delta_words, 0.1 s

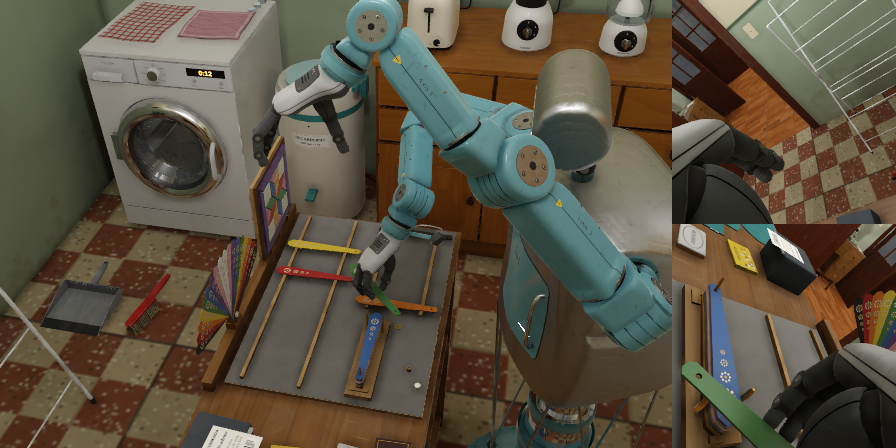R 42 1130 1147, -2 100 0, -84 -2 -54, 18, tips 15 30 125, 24 63 125, 6 63 125. L -72 589 892, 0 100 0, 99 0 12, 96, tips 15 12 123, 21 -106 124, 4 -106 125. Base. Camera 1225, -3 63 77, 100 4 0

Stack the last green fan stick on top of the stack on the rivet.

R left 9 up 3 near 35 cw 17 tipleft 1 close 15t500505499i500498499m500497499 L right 0 B500500500
